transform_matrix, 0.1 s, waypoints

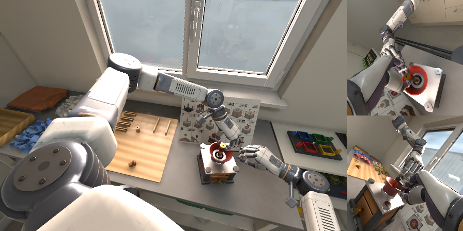R 550 66 184, 1 71 -70, 0 70 71, 2, tips 15 38 124, 21 55 126, 4 55 126, -12 56 122, -27 58 109. L 532 153 217, 1 1 -100, -7 100 1, 17, tips 15 -30 124, 23 -63 126, 7 -61 125, -10 -43 56, -22 -42 51. Base. Camera 110 56 753, 53 49 -69, 68 -74 0
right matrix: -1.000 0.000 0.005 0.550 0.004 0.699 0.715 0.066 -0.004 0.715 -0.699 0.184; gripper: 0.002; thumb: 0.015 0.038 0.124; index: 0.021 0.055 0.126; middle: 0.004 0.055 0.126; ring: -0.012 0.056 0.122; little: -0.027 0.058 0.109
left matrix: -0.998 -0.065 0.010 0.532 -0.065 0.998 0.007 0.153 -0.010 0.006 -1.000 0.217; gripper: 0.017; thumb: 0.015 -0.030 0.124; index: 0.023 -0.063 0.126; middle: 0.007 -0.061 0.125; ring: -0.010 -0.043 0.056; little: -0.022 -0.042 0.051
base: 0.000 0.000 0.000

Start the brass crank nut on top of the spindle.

right matrix: -1.000 0.000 0.005 0.550 0.004 0.699 0.716 0.065 -0.003 0.716 -0.699 0.183; index: 0.021 0.056 0.125; middle: 0.004 0.056 0.126; ring: -0.012 0.057 0.122
left matrix: -0.904 0.428 0.000 0.532 0.428 0.904 0.005 0.152 0.002 0.005 -1.000 0.215; gripper: 0.003; thumb: 0.017 -0.046 0.119; index: 0.022 -0.053 0.123; middle: 0.007 -0.056 0.124; ring: -0.010 -0.042 0.056; little: -0.021 -0.042 0.051
